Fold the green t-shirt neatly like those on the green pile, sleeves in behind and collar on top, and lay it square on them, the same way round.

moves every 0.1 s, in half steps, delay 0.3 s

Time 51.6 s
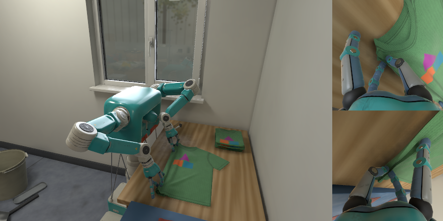C522 R495681445541591489587458475000t500495623i583500619m500509624r415500618e419597420 L522680543541591489587458475000t500503624i575500622m500489624r425500622e547589584

Re496506499
R500496500
hold
hold
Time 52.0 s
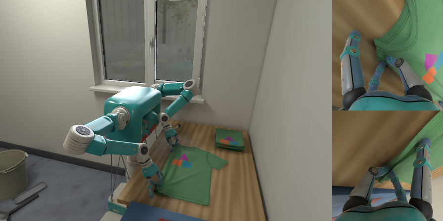C522 R494681446540591489587458475000t500495623i583500619m500509624r415500618e416600420 L520681544541591489587458475000t500503624i575500622m500489624r425500622e547590583

Ri502500498
Rt500514489i504500497m500478482r498500498 Lt500484487i505500498m500525482r495500498
R497496500t500493498i507500495m500500495r493500495 L497496500t500506497i512500494m500502495r489500494
Rt500480500i513500490m500519499 L497496500499500502500t500525499i514500492m500483499r485500491
R497496500500500503500t500475501i511500491m500523501r493500495 L497496500500500503500t500526499i516500489m500478500r486500491
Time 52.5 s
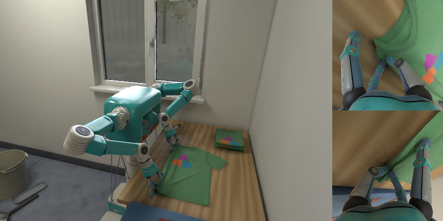C522 R494681446541591489587458475000t500495623i582500619m500509624r415500617e416600420 L520681544541591489587458475000t500503624i575500622m500489624r425500622e547589583

R496496502t500479501i508500494m500523502 L497496500t500523500m500478502r490500493
R496496502500500503500t500490500m500511501r496500497 L496496502500500503500t500509500m500489501r493500495
R493496502t500497500r497500497 L493496502500500503500i503500497r495500496
R493496502502500504500i503500497r497500497e494504501 L490496502500500503500i503500497
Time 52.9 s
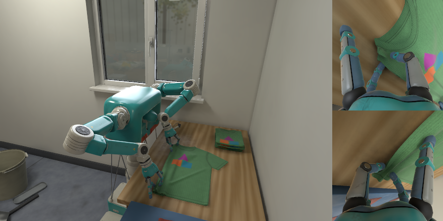C522 R493681446540591489588459475028t500479623i589500614m500520622r409500613e416600420 L520681544540591489588459475029t500522623i589500614m500480622r411500614e547589583

R489496501502500504500i503500497r497500497e492508504 L489494504502500504500t500499500i503500497r499500499
R485494503501500506500i503500497r498500498e487506503 L487494503502500507500
R486492504501500506500r498500498e490506502 L486494504502500507500
R488492505502500507500e492506501 L486494504502500507500r499500499
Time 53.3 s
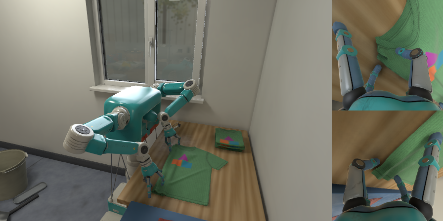C522 R492681446538592489589461475049t500469623i593500611m500531623r408500612e415600420 L518680544538592489588461475049t500531623i593500611m500469623r404500609e547589583

R487494503502500507500e494504501 L487492503502500507500
R489494504502500507500e497500500 L490492502502500507500
R492490504502500507500e500498500 L492492504502500507500
R496488502502500507500e503496500 L496488502502500507500
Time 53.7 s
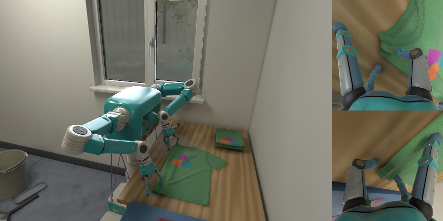C522 R489680447533594490590465474049t500469623i593500611m500531623r409500613e413601421 L516680545533594490590466474048t500531623i594500611m500469623r405500610e548589584

R498484499502500507500e503496500 L499484502502500507500
R500478500502500507500e504490501 L500478500502500507500
R500470500502500507500e507484504 L500470500502500507500
R500466500502500510500e504478501 L500464500502500507500
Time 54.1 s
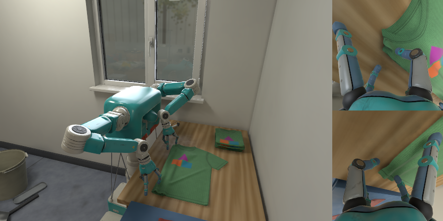C522 R488678448528596492592470474049t500469623i593500611m500531623r410500614e413600421 L514678545528596492592471474048t500531623i594500611m500469623r405500610e548588586

R498462499502500510500e505478504 L500462500502500510500
R500464500502500507500 L500464500502500510500
R500468500501500508500 L502466501502500507500
R505468497502500510500 L504470498504500508500
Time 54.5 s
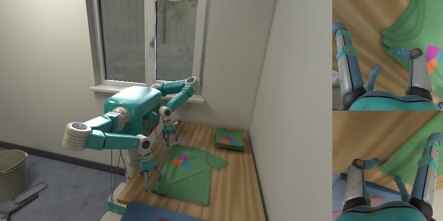C522 R488673448522597494594477473049t500469623i593500611m500531623r410500614e414596421 L514672546523597493593476473048t500531623i594500611m500469623r405500610e550585590

R512472495502500510500 L512472495502498510500
R525474492504500511500 L526474493504498511500
R536474491504500511500 L538474492504500511500
R546474486504500511500 L547474487503500513500
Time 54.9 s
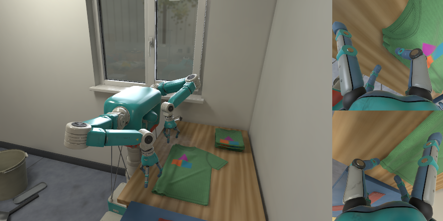C522 R488665447516599495595483473049t500469623i593500611m500531623r410500614e415597421 L514665545516599496595483473048t500531623i594500611m500469623r405500610e551582596

R551474485501500511500 L553476486504500511500
R556478486501500511500 L556480486502500510500
R557482485501500508500 L555482483502500507500
R554488485501500506500e563514503 L554486485502500504500
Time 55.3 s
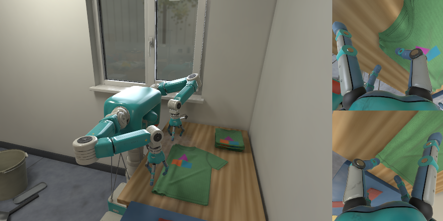C522 R496660445508600499596492472049t500469623i593500611m500531623r410500614e425612417 L522660543507600498596493473048t500531623i594500611m500469623r405500610e554582603

R548490485e547500503 L550490487500500503500
R544494487500500500500e539498503 L546494489
R544496487e537498505 L541498488
R543498489e535494505 L541500488
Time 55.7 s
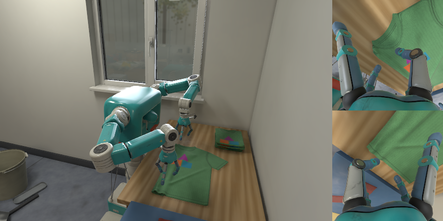C522 R509656441500600500596500473049t500469623i593500611m500531623r410500614e444618417 L536656539501600500596499473048t500531623i594500611m500469623r405500610e556585607

R541498488e536498507 L540498489
R541498488e538502508 L540498489
R540498489 L540498489500500500500
R540498489 L540500489
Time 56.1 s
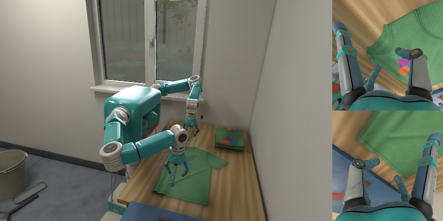C522 R519656439500600500596500473049t500469623i593500611m500531623r410500614e452618418 L545656537500600500596500473048t500531623i594500611m500469623r405500610e557587607

R540500489 L540502489
R541502488 L540502489
R537502489 L537502489
R521500494 L524500493
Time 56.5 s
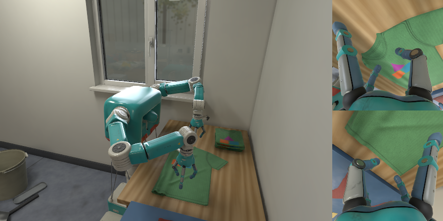C522 R527657436500600500596500473049t500469623i593500611m500531623r410500614e459618420 L554656534500600500596500473048t500531623i594500611m500469623r405500610e557589606

hold
hold
R499498502
hold
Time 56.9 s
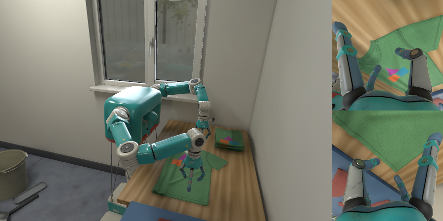C522 R535657434500600500596500472049t500469623i593500611m500531623r410500614e465619422 L562657532500600500596500473048t500531623i594500611m500469623r405500610e557592604

R498506499 L499504502
R498514499 L499514502
R500520497 L500522500
R500522497 L500524500
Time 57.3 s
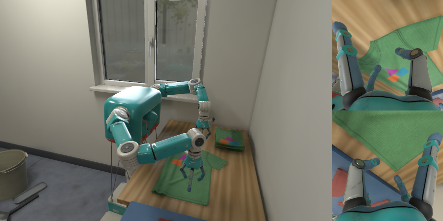C522 R535658434500600500596500473049t500469623i593500611m500531623r410500614e465619422 L562657532500600500596500473048t500531623i594500611m500469623r405500610e557591604

R498528496 L499530502
R499534494 L499536502
R499540494 L500540500
R499542494 L502542501
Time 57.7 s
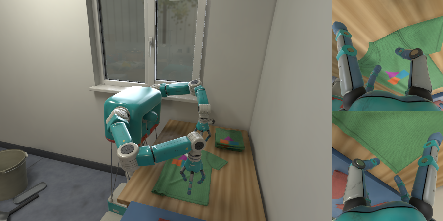C522 R535663433500600500596500473049t500469623i593500611m500531623r410500614e465622423 L562663532500600499596500473048t500531623i594500611m500469623r405500610e558595603

R499540494 L500542500
R500538497 L499538502
R498534499 L499532502
R498526499 L499526502
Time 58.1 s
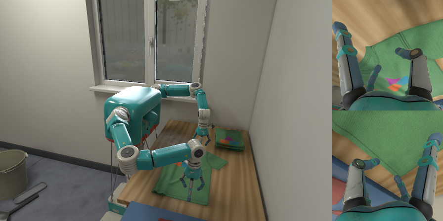C522 R536671432500600500596500472049t500469623i593500611m500531623r410500614e464625423 L562671532500600499596500473048t500531623i594500611m500469623r405500610e558599602

R498520499 L499522502
R499518502 L500518500
R499514502 L500512500
R499510502 L497508500
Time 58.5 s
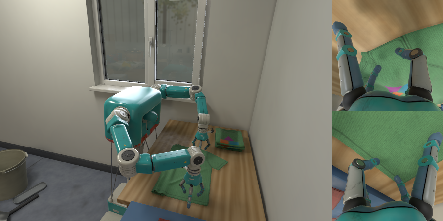C522 R536679431500600500596500473049t500469623i593500611m500531623r410500614e464629423 L562679532500600499596500473048t500531623i594500611m500469623r405500610e558604602

R499504502 L497504500
R497502500 L499502502
L499502502
R500500500
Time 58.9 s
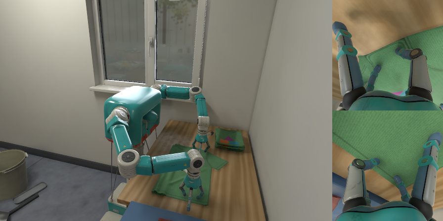C522 R536683431500600500596500473049t500469623i593500611m500531623r410500614e464631424 L562683532500600499596500473048t500531623i594500611m500469623r405500610e558606601

Lm500500501
hold
hold
Rm500500501
R497498500t500504500m500496500r494500495 L499502502t500495500m500504500
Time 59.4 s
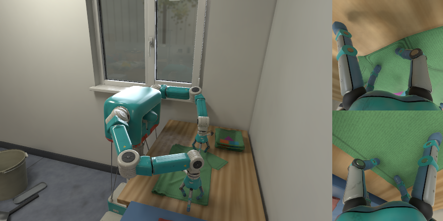C522 R536684431500600500596500473048t500469623i593500611m500531623r410500614e464631424 L562683532500600499596500473047t500531623i594500611m500470623r405500610e558606601

R494498501 L496502502501500498500
R493500502t500504500m500495500 L493502502m500504500
R493500502t500504500m500495500 L492502504t500495500m500504500
R493498502t500504500 L492502504t500495500m500504501
R493498502t500504500m500495500 L493500502m500503501
R493500502t500504500m500495500 L493500502t500495500i503500498m500503501
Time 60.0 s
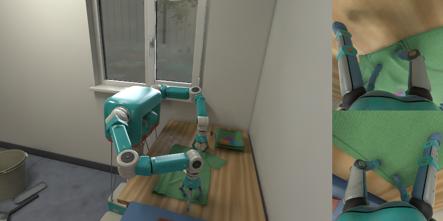C522 R535684431500600499596500473041t500473623i593500611m500527623r405500609e463631424 L561683532500600500596500473039t500526623i594500611m500473622r405500610e558606601

R493500502t500504500m500495500 L492502504t500495500m500504500
R493498502t500504500m500495500 L492502504m500504500r499500499
R492500501t500504500m500496500 L492500504t500495500m500503501
R492500501t500504500m500495500 L492500504t500496500m500503501
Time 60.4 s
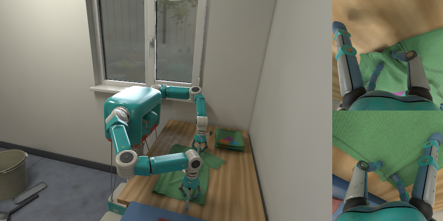C522 R534684432500600499596500473030t500478623i593500611m500522623r404500609e462631423 L560683533500600500596500473029t500520623i595500610m500478623r405500610e558606601

R492498504t500504500m500496500 L493500502t500496500m500503501
R492500504t500504500m500496500 L493500502t500496500m500504500
R493500502t500503501m500495500 L492500504t500496500m500504500
R493498502t500503501 L492500504t500496500m500504500e500496500
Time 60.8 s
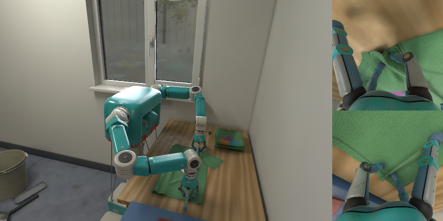C522 R532684432500600499596500473019t500484622i593500611m500517623r404500609e460631423 L559683533501600500596499473017t500514623i596500609m500484623r405500610e558605601

R492500501t500504500m500495500 L492500504t500496500m500503501e500496500
R493500502t500505500m500495500 L493500502t500496500m500503501e500500500
Rt500504500m500495500 Lt500496500m500503501e498496499
Rt500504501m500495500 Lt500496500m500504500
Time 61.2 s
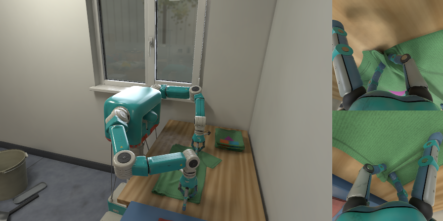C522 R531684433500600499596500473012t500488623i594500611m500513623r404500609e459631422 L558683533501600500596499473008t500510623i596500608m500489622r405500610e558605602

Rt500505500m500494499 Lt500495500m500505500
Rt500505500m500493499 Lt500494500m500505500
Rt500505499m500498499 Lt500499499
Rt500511494i502500499m500484491r501500501 Lt500488493i498500502m500515491r499500499
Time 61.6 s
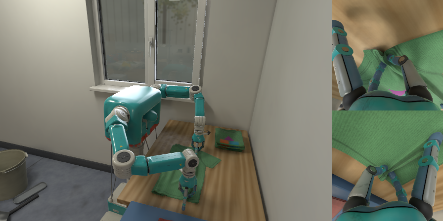C522 R531684433501600499596499473005t500492624i594500611m500510624r404500609e459630422 L557683533501600500596499473003t500507624i596500608m500491623r405500610e558604601

Rt500520487i499500501m500471480r503500503 Lt500479486i495500504m500528480r502500501
Rt500525481i496500503m500463470r506500505 Lt500472480m500534471r505500504
Ri495500504r507500505 Li495500504r506500505
R498502499i495500504m500464471r506500504 Li495500504r504500503
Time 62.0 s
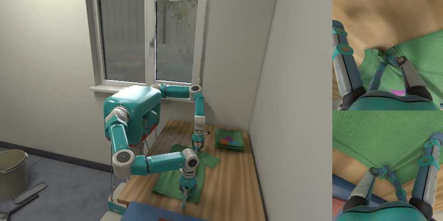C522 R530683433500600499596499473002t500495624i594500610m500510625r405500609e459630422 L557683533501600500596499473001t500507624i595500610m500493624r406500611e558604601

Ri495500504r505500504 Li495500504r503500502
Ri494500504r506500504 Li494500504
Ri496500503 Li494500504r502500501
Li494500503r503500502
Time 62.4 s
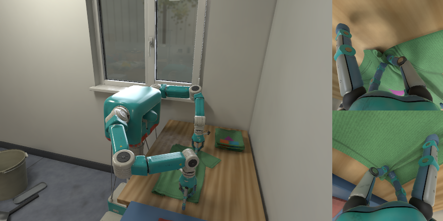C522 R530683433500600500596500473001t500495624i589500615m500510624r412500615e459630422 L557683533501600500596499473000t500507624i589500615m500493624r413500616e558604601

Ri498500501r504500502 Li495500503r504500502
Ri499500501r505500502 Li495500503r504500502
Rr505500502 Li495500502
Ri498500501r505500502 Li497500501r503500502
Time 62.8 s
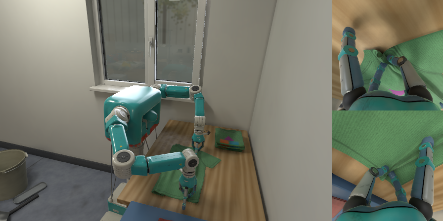C522 R530683433500600500596500473001t500495624i586500617m500510624r417500618e459630422 L557683533501600500596499473000t500507624i582500619m500493624r416500618e558604601

Ri499500500 Li498500501r504500502
Li498500501
Ri498500501 Lr501500500
Ri495500502r501500501 Lr501500500
Ri495500503 Lr502500501
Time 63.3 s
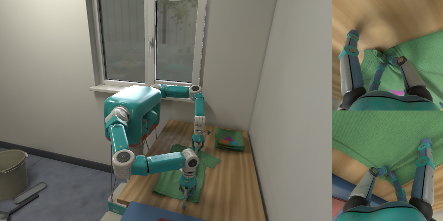C522 R530683433500600500596500473001t500495624i583500619m500510624r423500621e459630422 L557683533501600500596499473000t500507624i577500621m500493624r420500620e558604601

Ri496500502
Ri496500502
Ri498500501
Ri498500501
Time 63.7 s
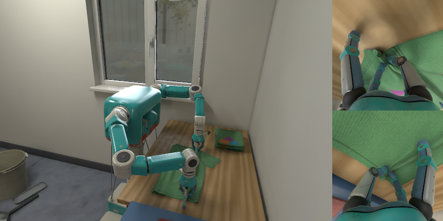C522 R530683433500600500596500473001t500495624i579500621m500510624r424500622e459630422 L557683533501600500596499473000t500507624i576500622m500493624r424500622e558604601

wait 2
R498498499i499500500 L499500502
R498496499 L496496502
R497492500 L496492502
R497488500 L496488502
R497484500 L497484500
R496482502 L497484500
R494482501 L496482502
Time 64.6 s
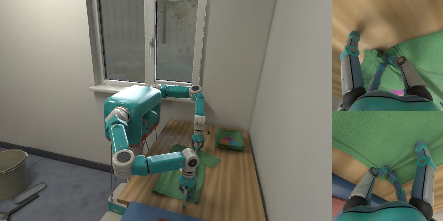C522 R530683433500600500596500473001t500495624i575500622m500510624r425500622e459630422 L557683534500600500596500473000t500507624i576500622m500493624r424500622e558603602

R493480502 L493480502
R492478504 L492478504
R492476504 L492476504
R490474502 L490472502
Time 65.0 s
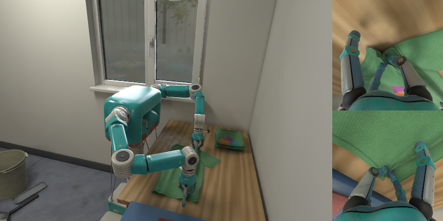C522 R530680433500600500596500473001t500495624i575500622m500510624r425500622e458629422 L556680534500600500596500473000t500507624i576500622m500493624r424500622e558601602

R487470503 L487470503
R485468503502500501500 L483466504
R482464506 L482462506500500503500
R478462508 L478458508
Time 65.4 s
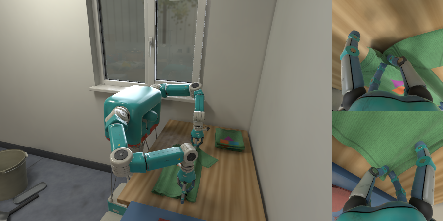C522 R528675433500600499596500473001t500495624i575500622m500509624r425500622e457626421 L555675534501600500596499473000t500507624i576500622m500493624r424500622e558598603

R472460508500500503500 L472456508500500503500
R470458509502500504500 L468454507500500503500
R468458510502500504500 L467452509502500504500
R465458510501500506500 L465452510502500504500
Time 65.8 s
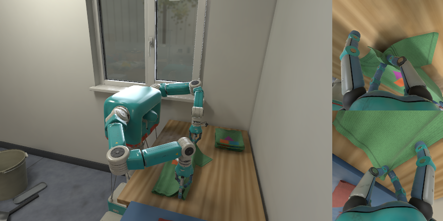C522 R524668435500600500596500473001t500495624i575500622m500509624r425500622e454623419 L551667535499600500596501473000t500507624i576500622m500493624r424500622e558594605

R464460509 L463456511502500504500
R467464509502500504500 L465458510502500504500
R468468510e478468495 L468462510502500504500
R471470510500500503500e475458495 L470464509
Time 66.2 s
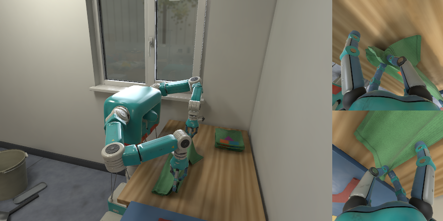C522 R517659437496600501596504473001t500494624i575500622m500509624r425500622e450618418 L544657537497600501596503473000t500507624i576500622m500493624r424500622e557588607

R471472510500500503500 L470466509500500503500
R471472507502500504500 L471468507500500503500
R471476507 L472474508500500503500
R475480508 L475476508500500503500
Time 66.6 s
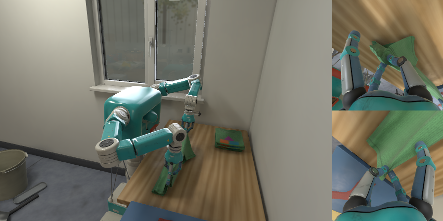C522 R511653439494600501596506473001t500494624i575500622m500509624r425500622e445611417 L537649540494600502596506473000t500506624i576500622m500493624r424500622e556583608

R478482508500500503500 L476476507500500503500
R479484506 L478478505
R481486505 L481482505502500501500
R482488506502500501500 L483484504
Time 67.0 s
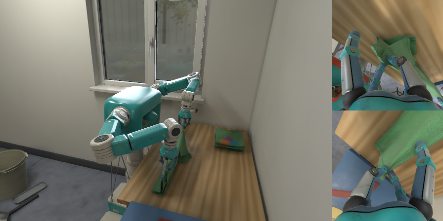C522 R504647440492600502596508473001t500494624i575500622m500509624r425500622e441607417 L530643541492600502596508473000t500506624i576500622m500493624r424500622e554579609

R485488506 L485486506500500503500
R486488504 L486488504
R487490503499500502500 L487488503
R487492503 L487490503
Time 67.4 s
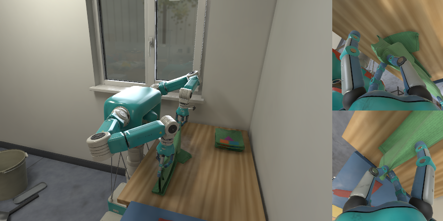C522 R501645441491600503596509473001t500494624i575500622m500509624r425500622e438605417 L527640542491600503596509473000t500506624i576500622m500493624r424500622e553578609

R489492504 L489492504
R493494502502500501500 L495492503
hold
hold
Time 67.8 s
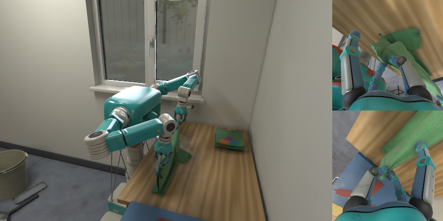C522 R498643442490600502596510473001t500494624i575500622m500509624r425500622e436603417 L524638543490599503596510473000t500506624i576500622m500493624r424500622e553576609

hold
R499498502
hold
hold
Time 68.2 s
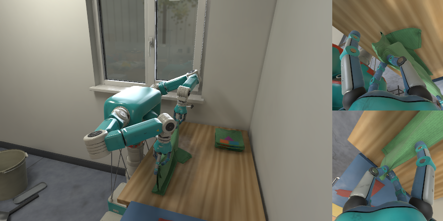C522 R497643442490599503596511473001t500494624i575500622m500509624r425500622e436603417 L524637543490599503596510473000t500506624i576500622m500493624r424500622e553576610

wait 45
R497498500 L496498502
R496498502 L493500502
R493498502 L493500502
L493500502
R496498502 L493500502
R496498502 L493500502
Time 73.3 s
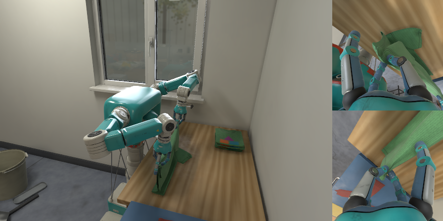C522 R497643442490599503596511473001t500494624i575500622m500509624r425500622e435603417 L523637543490599503596510473000t500506624i576500622m500493624r424500622e553576610

R494498501 L493502502
L494504501500500503500
R496498502 L496504502
R496500502500500503500 L496504502
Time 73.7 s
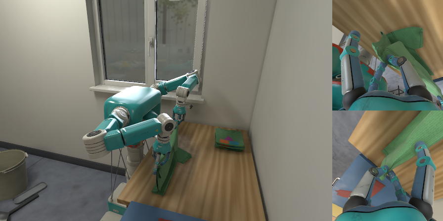C522 R496643443490599503596511473001t500494624i575500622m500509624r425500622e434602417 L522638544490599503596510473000t500506624i576500622m500493624r424500622e553576609

R497502500 L496506502
R497502500 L496506502
R497502500 L499508502502500501500
R500504500500500503500 L500512500500500503500
